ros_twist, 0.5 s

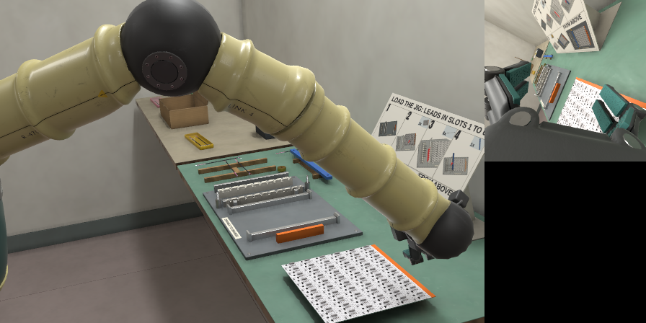R 926 -307 166, 33 87 -37, 11 -42 -90, 112. Base. Camera 356 -1127 642, 28 90 -33, 95 -32 -7

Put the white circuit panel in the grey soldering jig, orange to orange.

twist: {linear: {x: -0.094, y: -0.125, z: -0.033}, angular: {x: 0.24, y: 0.22, z: 0.30}}
gripper: {position: 0.112}
cmd_vel: {linear: {x: 0.000, y: 0.000}, angular: {z: 0.000}}
